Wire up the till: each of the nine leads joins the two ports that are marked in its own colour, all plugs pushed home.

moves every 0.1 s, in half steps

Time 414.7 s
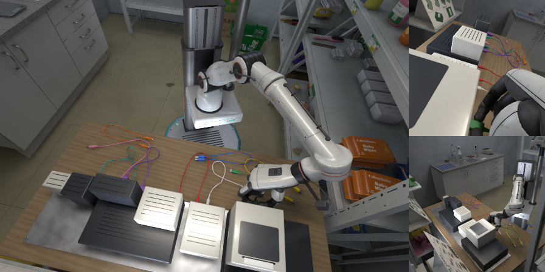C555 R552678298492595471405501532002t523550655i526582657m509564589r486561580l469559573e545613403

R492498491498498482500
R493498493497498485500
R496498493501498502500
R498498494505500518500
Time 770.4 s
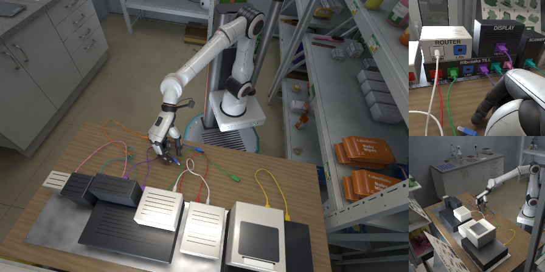C555 R477694354534588467429501429009t521544677i522588678m509562606r486557594l469555585e551601462

R502528496
R500516500
R501506502
R501504502
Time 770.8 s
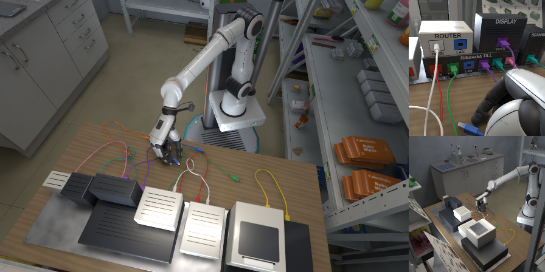C555 R477697354534588466429500429009t521544677i522588678m509562606r486557594l469555585e550601461

hold
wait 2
Rt500505500i501496500
Ri501495500
Rt500505500i501495500
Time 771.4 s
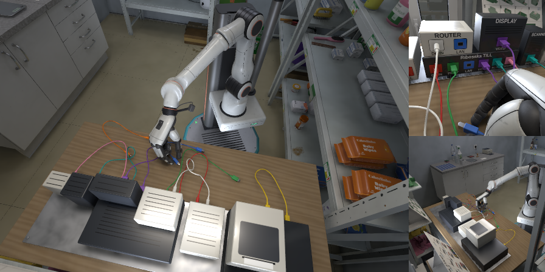C555 R477698354534588466429500429004t521548677i523585678m509562606r486557594l469555585e550601461

Rt500505500i500495500
Rt500504500i500495500
Rt500502500i500497500
Rt501504498i501495498m500500499r500500499l501500499
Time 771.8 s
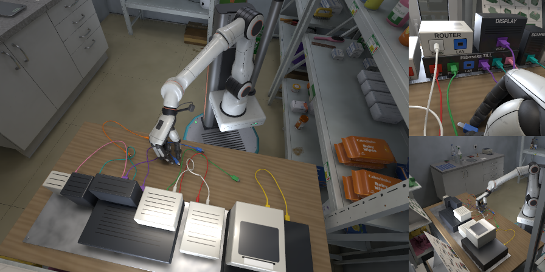C555 R477698354534588466429500429000t521551677i522582679m509562606r486557594l469555585e550601461

Rt501510496i502490496m500500495r500500496l501500496
Rt501515495i502486495
Rm500500495r500500496l501501496
Rm500500495r500500496l501501496
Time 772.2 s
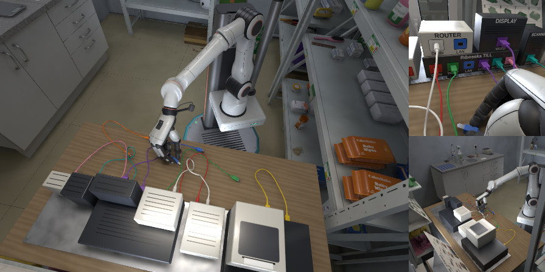C555 R477698354534588466429500429000t521552676i523580678m509562601r486557590l470556581e550601461

Rr500500496
Rt502513496m500500496r500501496l500501497
Rm500500496r500501496l500501497
hold
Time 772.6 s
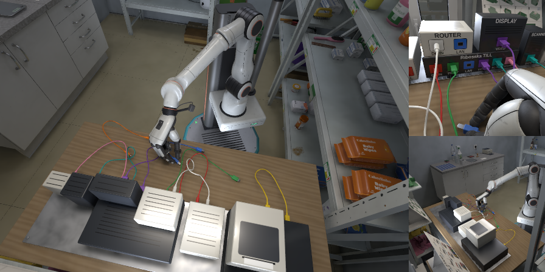C555 R477698354534588466429500429000t521552676i523580678m509562596r486558586l470557577e550601461

R501490502t503515495i503485494m500500496r499501496l500501497
R501466502t503516495m500500496l500501497
R500446500499502496500m500501496r500501497
R498444497504508485500r500502498l500501498
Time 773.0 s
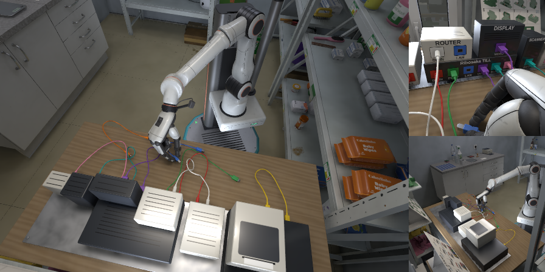C555 R477691354535587466429501430000t521552676i524580678m509563591r486558581l469559573e552601462

R495456496509512474500
R495464496510514469500
R493468497510516469500i502484494r499502499
R493472497509516470500
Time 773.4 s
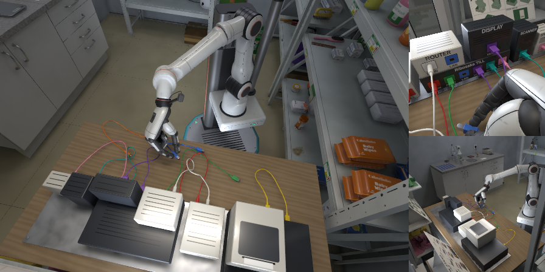C555 R477684353547582467424518437000t521553676i524580678m509564590r486560580l469559572e548602460

R492474496510516469500
R492474496510514469500
R494476494510514469500
R495478496509516470500
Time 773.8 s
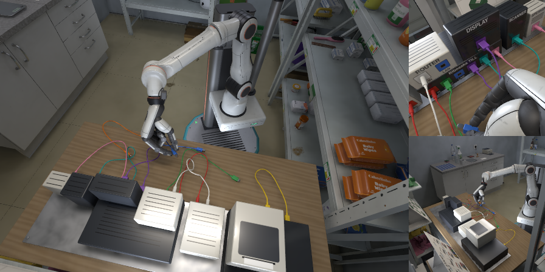C555 R476677352560572466424540449000t521553676i523580678m509564590r485561579l469559572e542603455

R494478494509516470500
R494480494509514470500
R492482491510514469500
R491484489510514469500
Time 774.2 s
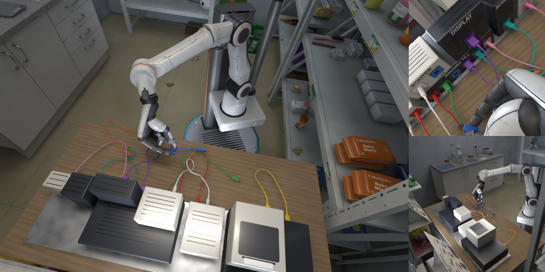C555 R474672350572558462431562463000t521553676i523580678m509564590r485561579l469559572e536605451

R488490486509516470500
R487498484509516470500
R486504483508514468500
R488508482508514468500
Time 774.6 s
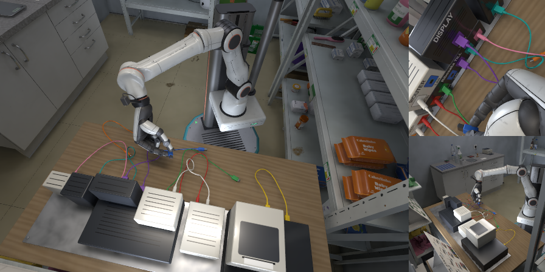C555 R472670347578545457441577475000t521553676i523580678m509564590r485561579l469559572e527609446

R491510479509516470500
R494510480509516470500
R494512480509516470500
R493514478510516469500
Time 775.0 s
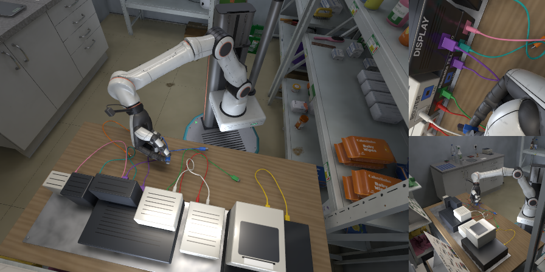C555 R470672342581530449458590486000t521553676i523580678m509564590r485561579l469559572e519614441

R494514477509516470500
R496514476508516468500
R498514475508516468500
R496514472509516470500
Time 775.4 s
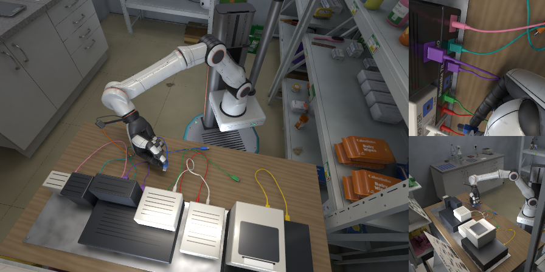C555 R469675337579515441479598497000t521553676i523580678m509564590r485561579l469559572e512620436

R495512467507514474500
R497506466505508482500
R497500471502504492500
R499498484
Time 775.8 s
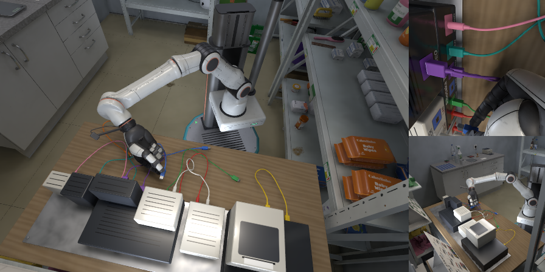C555 R467677328576505435496600503000t521553676i523580678m509564590r485561579l469559572e507625432

hold
hold
hold
hold
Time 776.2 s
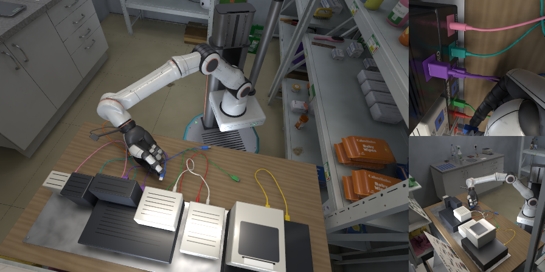C555 R467677328576505435496600503000t521553676i523580678m509564590r485561579l469559572e507626431

hold
R502498503
hold
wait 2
R500498493
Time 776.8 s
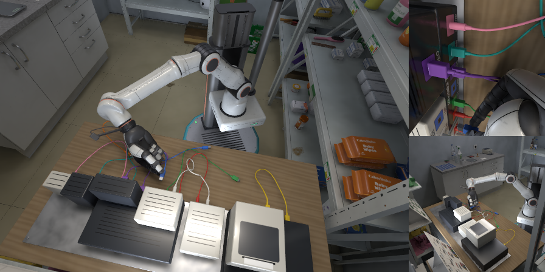C555 R467677328576505435496600503000t521553676i523580678m509564590r485561579l469559572e508625432

R500500486
R498500479501500497500
R496500476499500496500
R494500473498500497500
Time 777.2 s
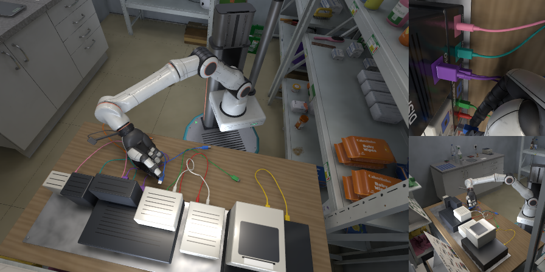C555 R466677324576504435497600503000t521553676i523580678m509564590r485561579l469559572e505629429

R495500474498500497500
R497498481
R498498487
hold
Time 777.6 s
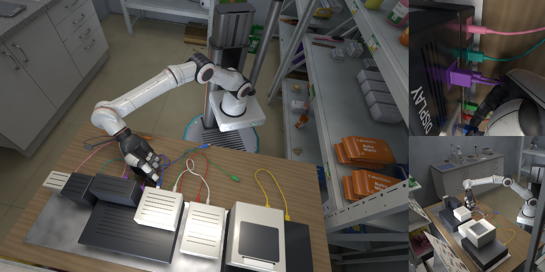C555 R465677319576502435499600503000t521553676i523580678m509564590r485561579l469559572e503633426

R502498499
hold
hold
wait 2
R500498500
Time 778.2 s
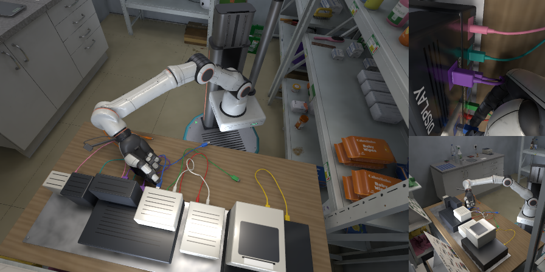C555 R465677319576502435499600502000t521553676i523580678m509564590r485561579l469559572e503633426

R501498497
hold
R502498499
hold
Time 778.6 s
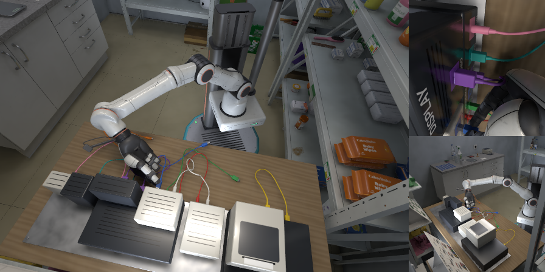C555 R465677318576502435499600502000t521553676i523580678m509564590r485561579l469559572e503634425

hold
hold
R502498499
hold
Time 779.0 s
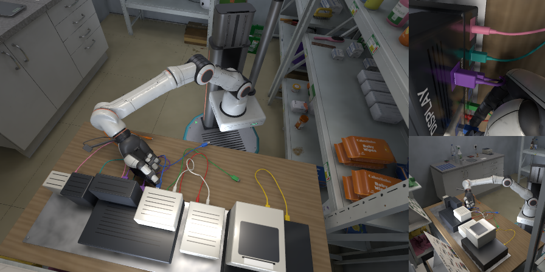C555 R465677318576502435499600502000t521553676i523580678m509564590r485561579l469559572e502634425

R502498499
R502498499
R501498497
hold
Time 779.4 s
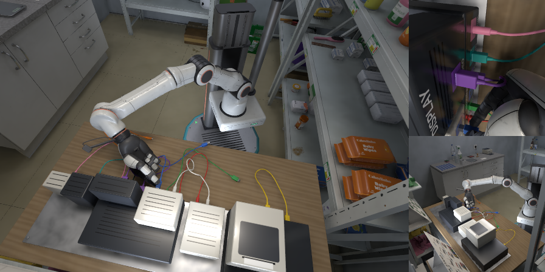C555 R464677317576502435499600502000t520553676i523580678m509564590r485561579l469559572e502635425

hold
hold
R503496498502500499500t503523492i504477491
R504496495t504525491i505475490
R503496493504502499500
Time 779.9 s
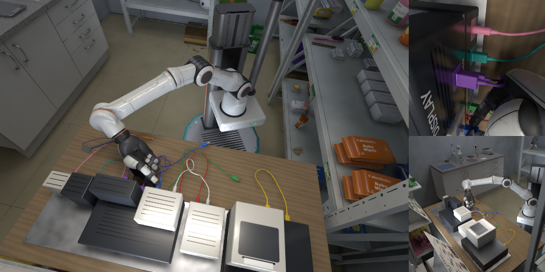C555 R464677317576503435500600504000t520554676i526581678m509564590r485561579l469559572e502635424

R502496492504502499500i503474489
R505492489504502499500
R504494488504500499500
R504494492504500499500
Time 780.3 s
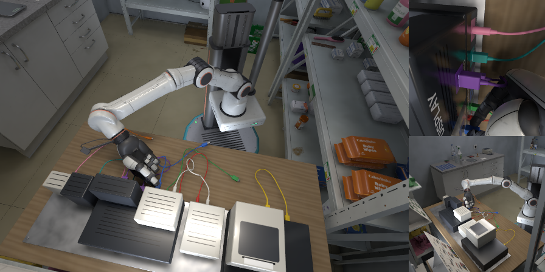C555 R464677316575505434501600508000t518555675i523581678m509563589r485561579l469559572e501637423

R504496492
hold
R506496494500500500500
hold
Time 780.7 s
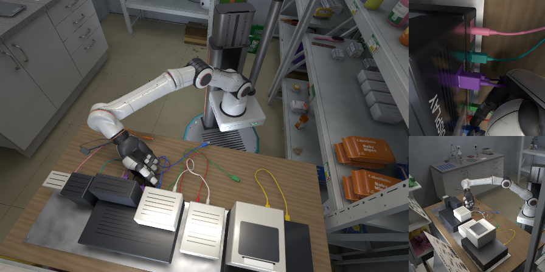C555 R464677316574505433501600509000t518555675i523581678m509563589r485561579l469559572e501637423

hold
R505496497t505521492i504476490m500500501r500499501l501499501
R504496499t504508497i502489496m500498504r500499502l501498505
Rt503494500i500503499m500500508r500499507l501497509
Rt503489501i499508500m500499509r500498508l501498507
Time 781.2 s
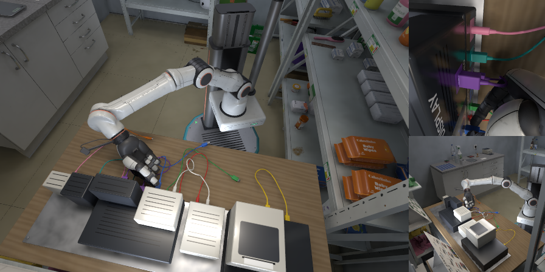C555 R464677316574505433501600509000t520552675i523583677m509562595r485560585l469557578e501637423

Rt503489502i499509501
Ri499507501m499500503r500499503l501500502
Rt500498500i499504500m499500503r500500503l500500502
Rm500500503r500500503l500500502
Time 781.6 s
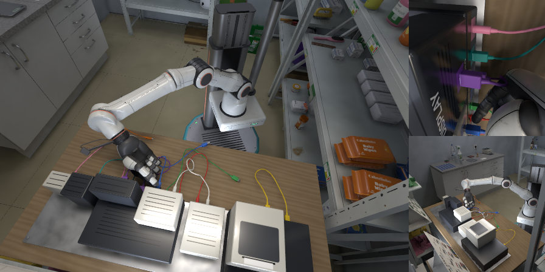C555 R464676315574505433501600509012t522543677i522591678m509562601r486558589l469556581e502637423

Rm500500503r500500503l500500503
Rt500501500m500500503l501500502
Rr500499502
Ri500499500m500500502l501499501
R502498503t500497500i500501500r500499501
R504498507501498509500
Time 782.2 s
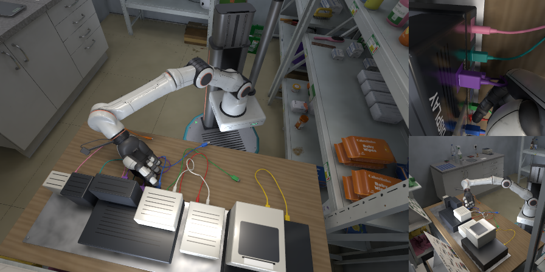C555 R464677316574505433501600509013t522542676i522592678m509562605r486557593l470555585e502637423

R506496508502498518500i499501500
R507490507503498527500
R507492507507498532500
R506490506506498534500i500499500
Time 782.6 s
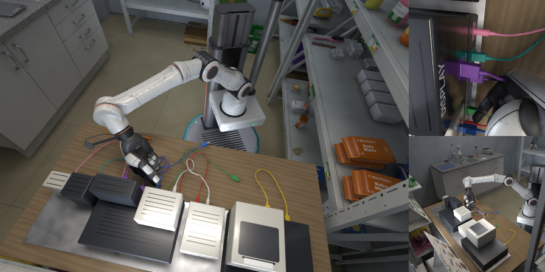C555 R465676317573522435481597512015t521541676i521593678m509562605r486557594l470555585e507630425

R506490506506498534500
R506490506507498536500
R508490504506498537500
R508492504506498537500
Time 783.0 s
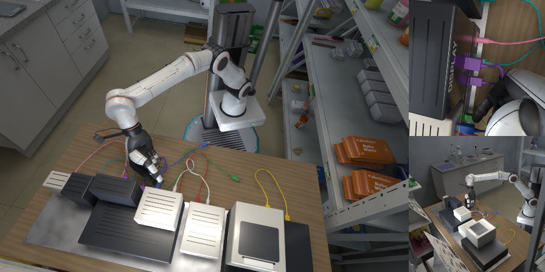C555 R466676318565542437457589514015t521541676i521592678m509562605r486557594l470555585e516622428

R509492506507498536500i500499500
R509492506507498536500
R509492506506498534500
R511494505506498534500
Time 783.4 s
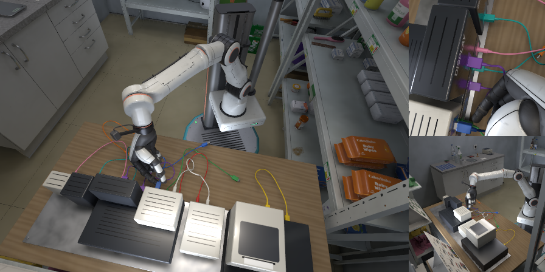C555 R466676319553560440435574517015t521541676i521592678m509562605r486557594l470555585e526615432

R511494505506498534500
R511494505506498534500
R511494505506498534500
R511494505506500534500
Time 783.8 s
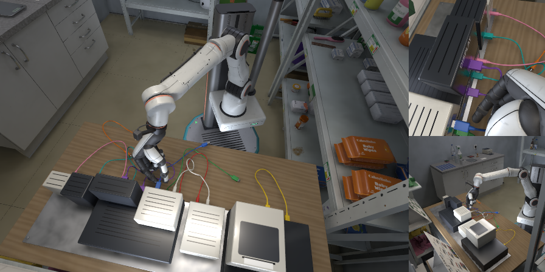C555 R467675320537574444418555518015t521541676i521592678m509562605r486557594l470555585e534610436

R511494505504500535500
R509496506504498535500
R509498506506498534500
R509498506506500534500
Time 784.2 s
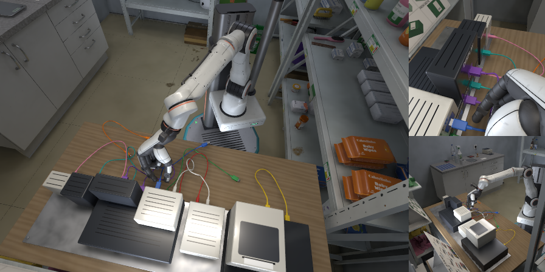C555 R468675321517584448407531519015t521541676i521592678m509562605r486557594l470555585e542606441

R511496505506500534500
R511498505506500534500
R509500506506498534500
R508498504503498527500
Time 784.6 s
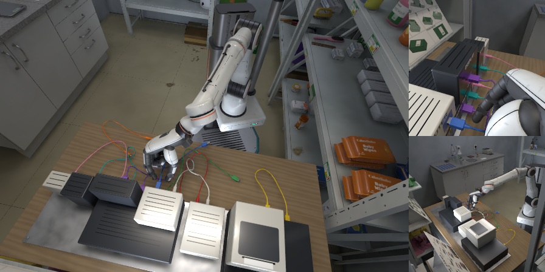C555 R469675322499587451402509518015t521541676i521592678m509562605r486557594l470555585e547604445

R505498504502500518500
R502500503501500509500
R501500502
hold
hold
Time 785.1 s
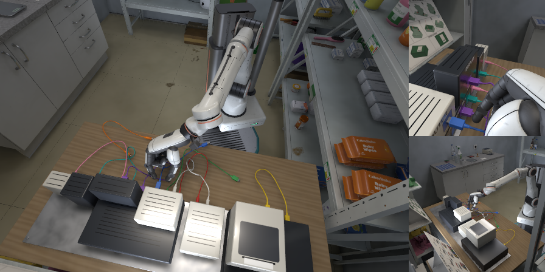C555 R469675322492587452402500517015t521541676i521592678m509562605r486557594l470555585e549604446

R498496489
R497494478500502500500
R496496472m499500500
R497496473
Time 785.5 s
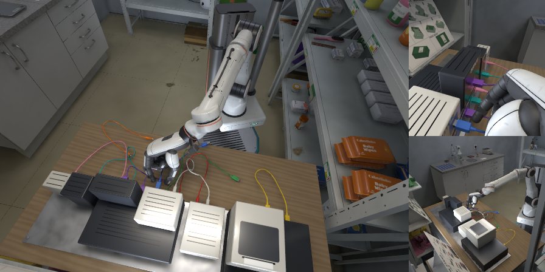C555 R468675318491587452402500518015t521541676i521592678m509562605r486557594l470555585e547605442

R499496484i501500500
hold
hold
hold
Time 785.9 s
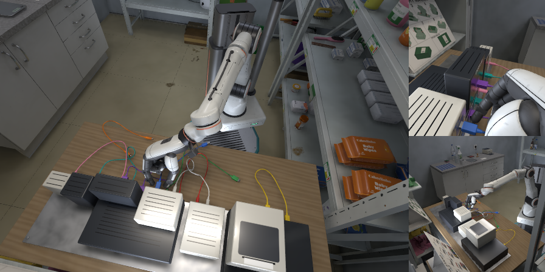C555 R468674316491587452402500518015t521541676i523591678m508562606r486557594l470555585e547606440

Rt500502500i500498500
Rt500504500i500496500m499500500
Ri500495500
Rt500504500i501495500
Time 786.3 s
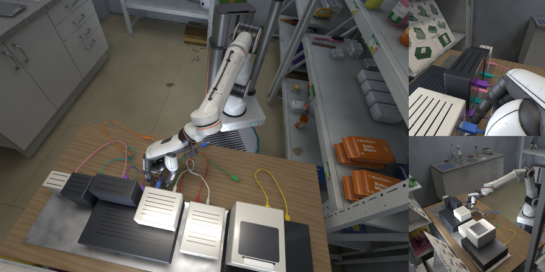C555 R468674316491587452402500518010t522544676i523588678m508562605r486557594l470555585e547606440

Rt500503500i501495500
Rt500503500i501495500
Rt499503500i500495500
Rt500503500i500500499
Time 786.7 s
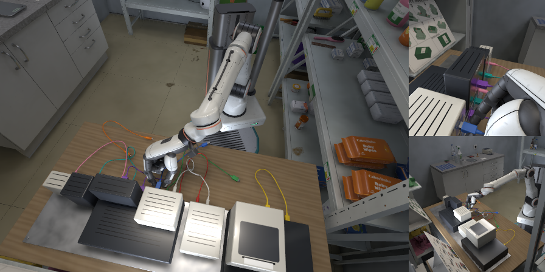C555 R468674316491587452402500518003t521548676i524583679m507562605r486557594l470555585e547606440

Rt499504500i499501499
Rt500504499i500493498m501500499r500500499l500501499
Rt501509497i501486496m501500495r500500496l501501496
Rt502514495i503481494
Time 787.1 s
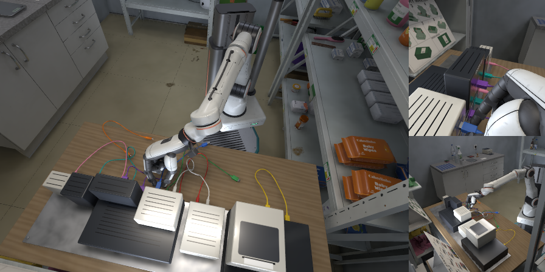C555 R468674316491587452402500518002t521549676i523581678m508562602r486557591l470556582e547606440

Ri502483494m501500495r500500496l501501496
Ri502484495m501500496r500500496l501501496
Rm500500496r500501496
Rm500500496r500501496l500501497
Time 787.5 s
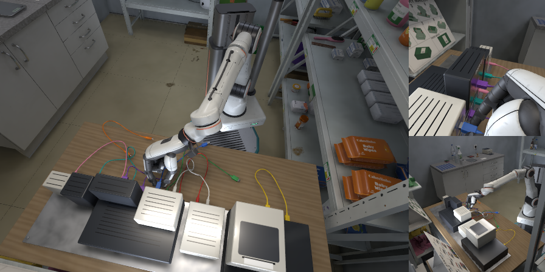C555 R468674316491587452402500518001t522549676i523581678m509563597r486558586l470557578e547606440

Rm500500496r500501496l500501497
Rm500500496r500501496l500501497
R502498506t501515495m500500496r500501496l500501497
R504498509m500500496l500501497
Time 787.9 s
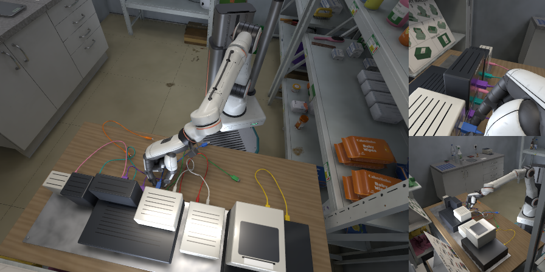C555 R468674317491587452402500518001t522549676i523581678m509563592r486559581l469559574e547606440

R503498512m500501496r499502498
R503498515
hold
hold
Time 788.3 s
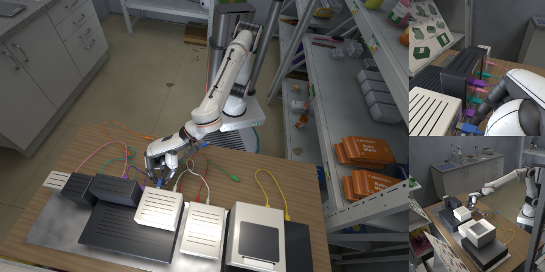C555 R468674318491587452402500518002t521549676i523581678m509564589r486560580l469559572e547605442

hold
R507496522t502516495i503482494r500501499
R514490546t502518495i503481493
R513472566t502518494
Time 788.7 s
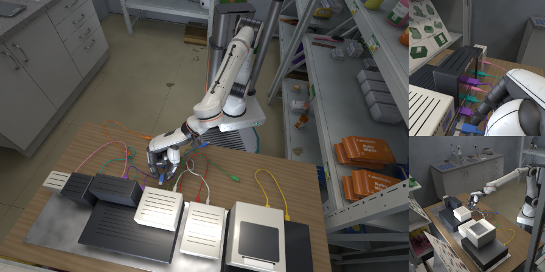C555 R470673325491587452402500518002t521549676i524581678m509564589r486561580l469559572e549604446

R510460573500498500500
R507450572500494500500
R505444572499490498500
R504440567499488498500
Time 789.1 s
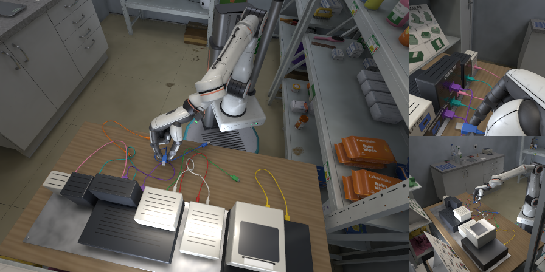C555 R472662340494587450401500513001t520549676i523581678m509564589r486561579l469559572e555601462

R503434565500488500500
R503432558500490500500
R505428554500490500500
R508426548499490498500
